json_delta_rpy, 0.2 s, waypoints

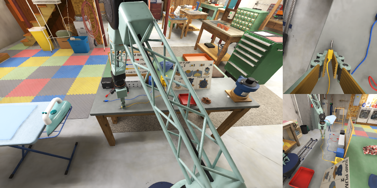R 742 330 26, 0 0 -100, 97 25 0, 14. Camera 62 205 824, 72 -4 -69, -6 -100 0

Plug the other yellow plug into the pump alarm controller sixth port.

{"arm": {"position": {"x": 1.9, "y": -2.1, "z": 21.0}, "rotation": {"roll": 0.0, "pitch": 0.0, "yaw": -1.5}, "grip": 0.00}}
